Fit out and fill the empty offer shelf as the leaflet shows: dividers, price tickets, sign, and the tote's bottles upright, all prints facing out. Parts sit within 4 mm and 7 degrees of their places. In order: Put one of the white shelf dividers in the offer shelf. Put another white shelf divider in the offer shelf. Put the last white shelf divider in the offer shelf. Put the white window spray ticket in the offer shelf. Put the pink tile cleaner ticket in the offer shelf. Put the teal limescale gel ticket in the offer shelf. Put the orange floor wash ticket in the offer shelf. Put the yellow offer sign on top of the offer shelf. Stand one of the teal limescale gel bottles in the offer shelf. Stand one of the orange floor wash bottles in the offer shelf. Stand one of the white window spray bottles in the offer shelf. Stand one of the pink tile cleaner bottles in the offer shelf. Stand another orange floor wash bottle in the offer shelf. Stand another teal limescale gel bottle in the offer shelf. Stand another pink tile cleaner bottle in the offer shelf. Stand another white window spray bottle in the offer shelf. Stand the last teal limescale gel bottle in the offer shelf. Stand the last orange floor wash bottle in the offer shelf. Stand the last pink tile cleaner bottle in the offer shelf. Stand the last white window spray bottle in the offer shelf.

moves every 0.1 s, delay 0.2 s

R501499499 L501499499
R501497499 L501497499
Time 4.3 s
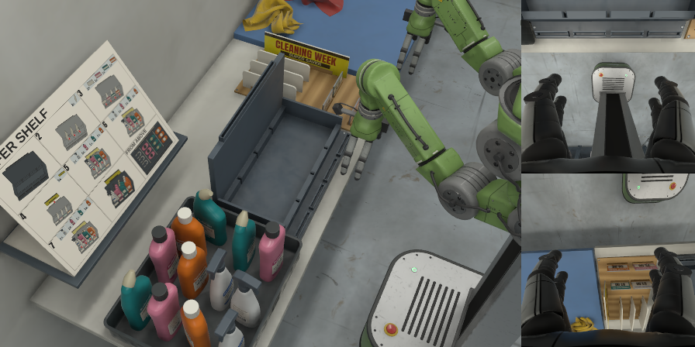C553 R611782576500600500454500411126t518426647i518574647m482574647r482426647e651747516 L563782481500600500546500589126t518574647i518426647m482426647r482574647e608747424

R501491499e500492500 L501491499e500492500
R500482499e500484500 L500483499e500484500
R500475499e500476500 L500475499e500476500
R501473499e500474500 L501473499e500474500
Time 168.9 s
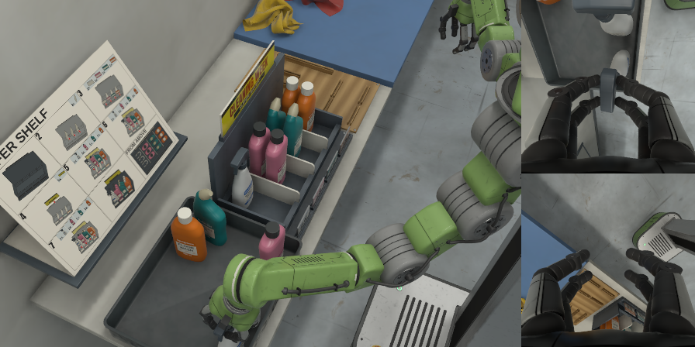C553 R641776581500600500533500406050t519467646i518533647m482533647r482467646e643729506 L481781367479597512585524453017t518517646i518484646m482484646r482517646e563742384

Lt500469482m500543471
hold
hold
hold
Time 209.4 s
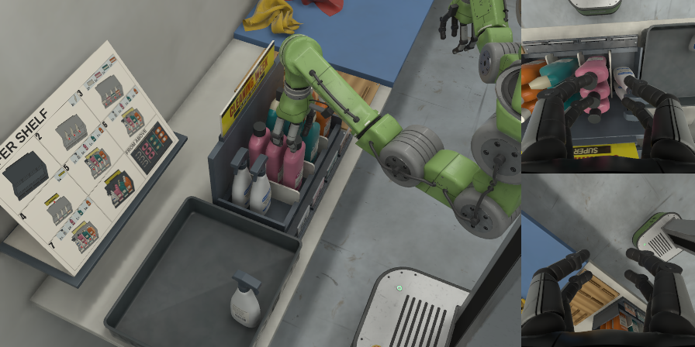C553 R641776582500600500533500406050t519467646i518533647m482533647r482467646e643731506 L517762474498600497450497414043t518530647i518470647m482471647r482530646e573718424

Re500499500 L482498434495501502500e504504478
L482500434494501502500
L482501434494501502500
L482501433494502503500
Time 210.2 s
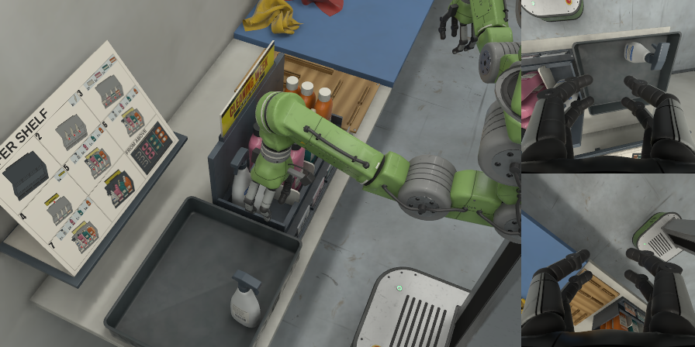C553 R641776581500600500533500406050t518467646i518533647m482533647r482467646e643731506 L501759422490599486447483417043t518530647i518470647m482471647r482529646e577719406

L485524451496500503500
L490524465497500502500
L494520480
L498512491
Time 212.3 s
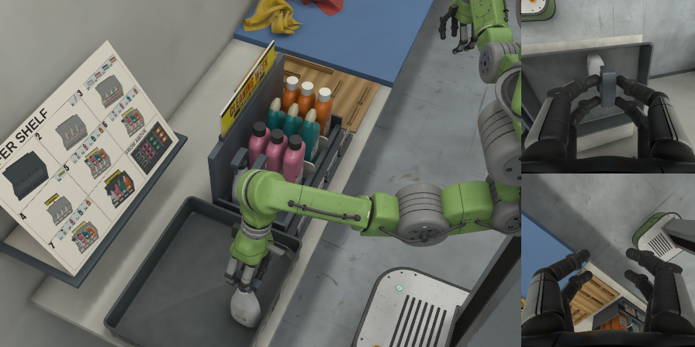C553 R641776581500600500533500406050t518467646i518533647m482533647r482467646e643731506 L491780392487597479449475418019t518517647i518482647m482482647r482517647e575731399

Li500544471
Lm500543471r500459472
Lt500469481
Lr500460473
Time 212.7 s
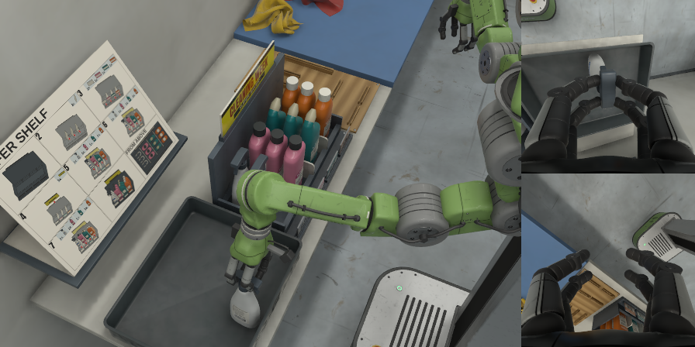C553 R641776581500600500533500406050t518467646i518533647m482533647r482467646e643731506 L491780392487597479449475417015t518514646i518483646m482484646r482515646e575731399

L501499499
hold
L501497499
L501489500
L501478502500503501500
L504467513501512500500
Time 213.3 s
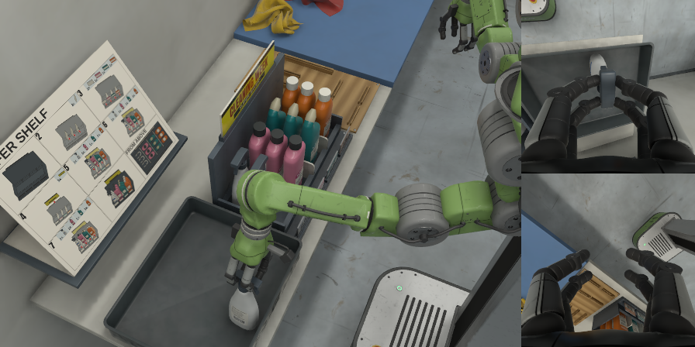C553 R641776581501600500533500406050t518467646i518533647m482533647r482467646e643731506 L491780391487597479449475417015t518513646i518483646m482484646r482514645e575731399

L509461525501523500500
Re500499500 L513463539501532499500e511492506
L516471549501537499500
L517479557501539499500
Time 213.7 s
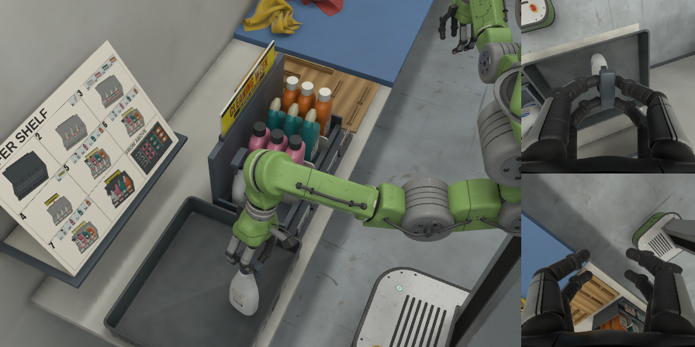C553 R641776581501600500533500406050t519467646i518533647m482533647r482467646e643731506 L493767398483597483433476430015t518513646i518483646m482483646r482514645e577727400

L517485559500539499500
L518490560501540498500
L518493557501539498500
L519494558501537498500
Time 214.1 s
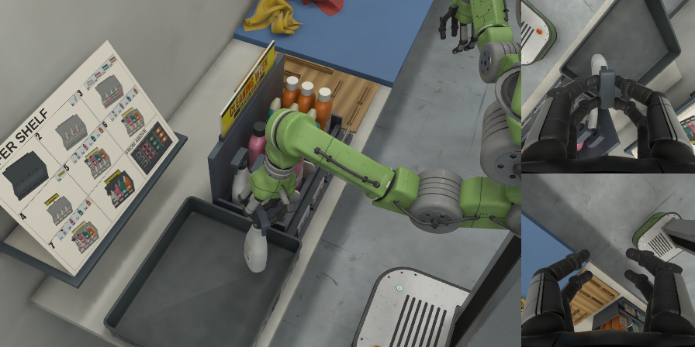C553 R641776581500600500533500406050t519467646i518533647m482533647r482467646e643730506 L498760419478597492408476469015t518513646i518483646m482483646r482514645e582725403

L519494559501533499500
L518494556501528499500
L516495548501523499500
L512496536501517499500
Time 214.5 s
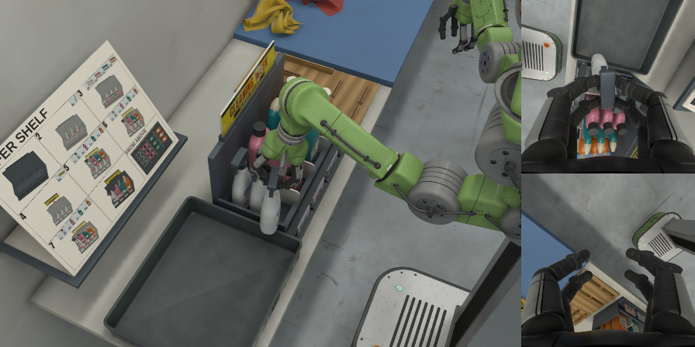C553 R641776581501600500533500406050t518467646i518533647m482533647r482467646e643730506 L507757446480598505405479524015t518513646i518483646m482483646r482514645e583723407

L509497524501512499500
L505498512t500470483i500545470m500544471r500460475
L502498503501502500500
hold
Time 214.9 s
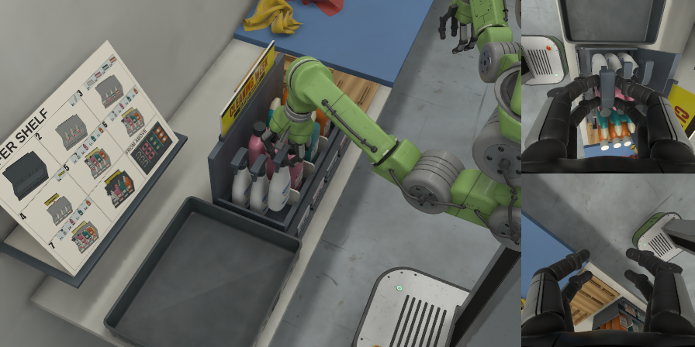C553 R641776582501600500533500406050t518467646i518533647m482533647r482467646e643730506 L511757459482598509412480543015t518513646i518483646m482483646r482514645e581721411

hold
L500504499
L498511500500500499500
L497520501499501499500
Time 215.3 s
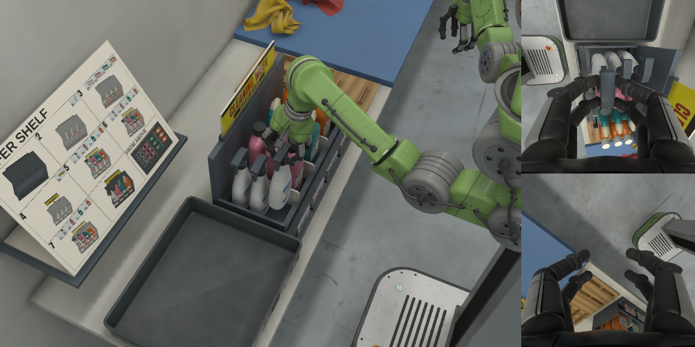C553 R641776581500600500533500406050t519467646i518533647m482533647r482467646e643730506 L511757460482598510413480545015t518513646i518483646m482484646r482514645e581721412

L497526501
L498530501500501499500
L498528500500500499500
L499522499
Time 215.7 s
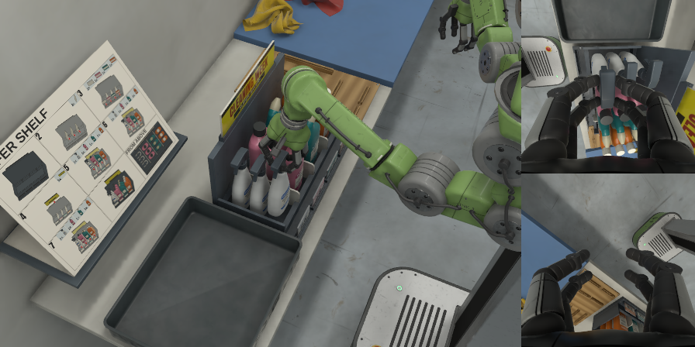C553 R641776581500600500533500406050t518467646i518533647m482533647r482467646e643730506 L510766461484598508413482546015t518513646i518483646m482483646r482514645e580724412

L500515499
L501510499
L501506499
L501503499
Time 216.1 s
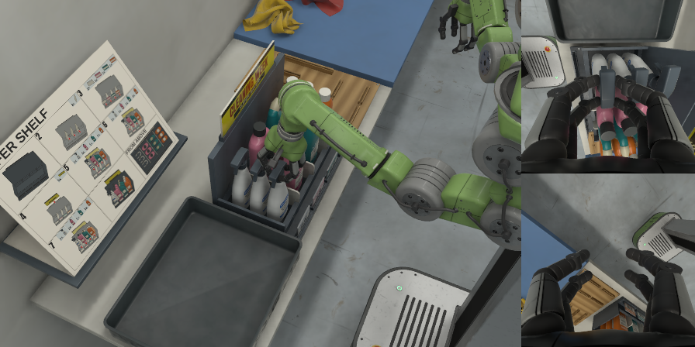C553 R641776581500600500533500406050t519467646i518533647m482533647r482467646e643730506 L509775462485599508413483546015t518513646i518483646m482483646r482514645e580728412

hold
hold
L501502499t500484493i500526488m500525488r500478490
L500502499t500500501i500501500m500501500r500499500
Lt500501500i500499500m500499500r500501500
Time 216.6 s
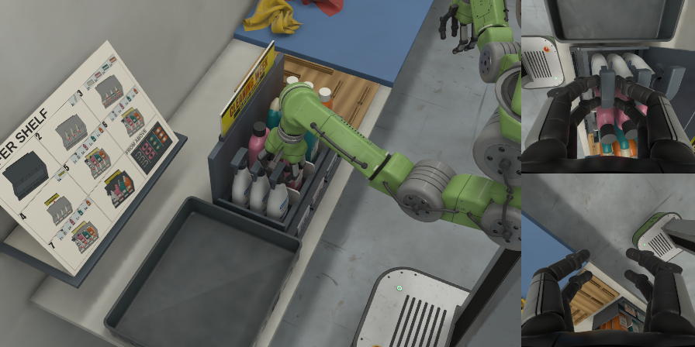C553 R641776581500600500533500406050t519467646i518533647m482533647r482467646e643730506 L509777462485598508413483546015t518513646i518483646m482484646r482514645e580729412

L501501498t500501500i500499500m500499500r500501500
L502494497t500501499i500499500m500499500r500501500
L504484497t500502499i500498500m500498500r500501500
L507472498499501499500t500510500i500491500m500491500r500509500
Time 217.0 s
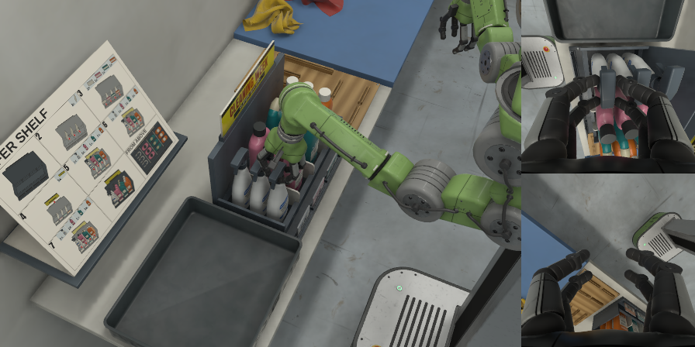C553 R641776581500600500533500406050t519467646i518533647m482533647r482467646e643731506 L509777462485598508413483546019t518516647i518481647m482481646r482517646e580729412

L513466501498500498500t500516500i500486500m500486500r500515500
Re500499500 L524466509497500495500t500518501i500483500m500483500r500519501e497486509
L534471517496500492500i500489500m500488500
L538479523496500491500t500506500
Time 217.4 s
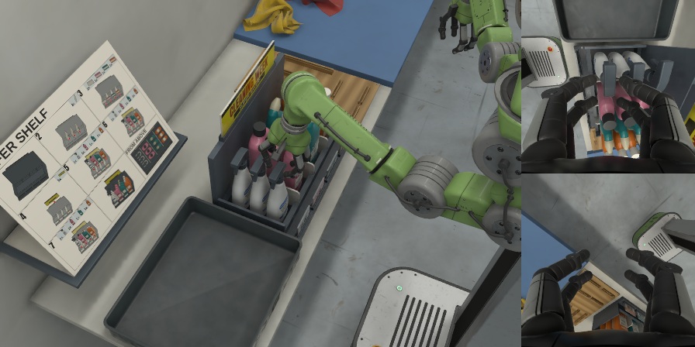C553 R641776581501600500533500406050t519467646i518533647m482533647r482467646e643730506 L511769461485599508413484546031t518522646i518476647m482476647r482521646e580725412

L537486524496500492500e500485514
L529492520497500493500t500501500e500491512
L520495513498500495500e499494509
L511498505
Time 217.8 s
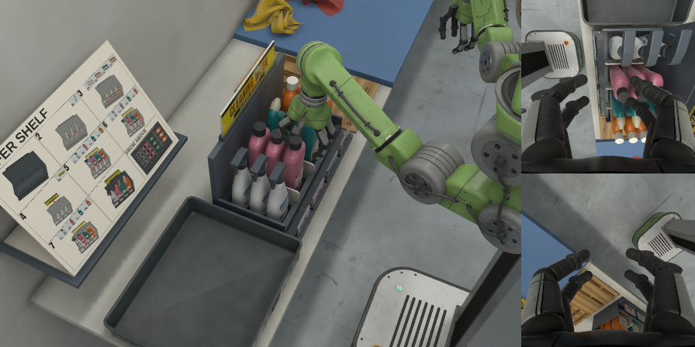C553 R641776581500600500533500406050t519467646i518533647m482533647r482467646e643730506 L524759469495600503412494547058t518537647i518463647m482463647r482537647e581720417

hold
hold
hold
hold
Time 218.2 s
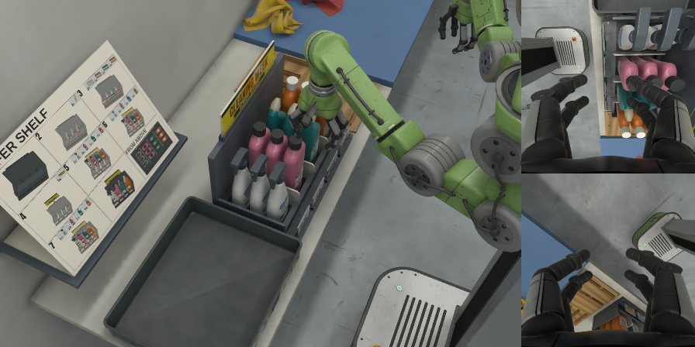C553 R641776581500600500533500406050t519467646i518533647m482533647r482467646e643730506 L532757474500600500412500547059t518538647i518463647m482462647r482538647e581718419

hold
hold
hold
hold
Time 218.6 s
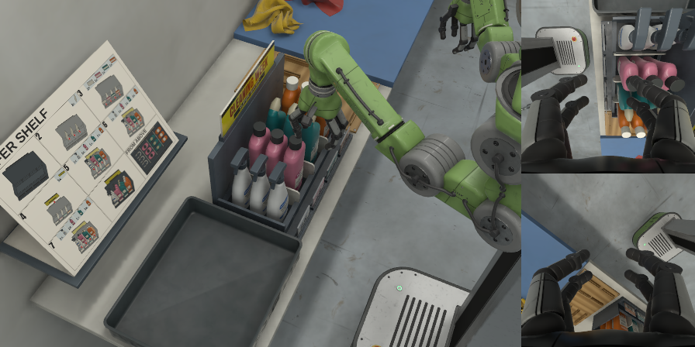C553 R641776581500600500533500406050t519467646i518533647m482533647r482467646e643730506 L532757474500600500412500547059t518538647i518463647m482462647r482538647e581718419

hold
hold
hold
hold
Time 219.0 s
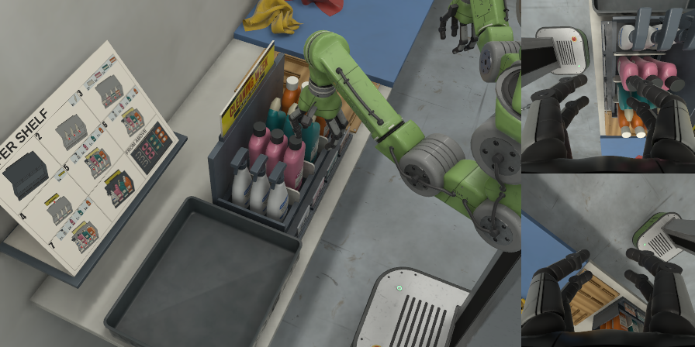C553 R641776581500600500533500406050t519467646i518533647m482533647r482467646e643730506 L532757474500600500412500547059t518538647i518463647m482462647r482538647e581718419

done
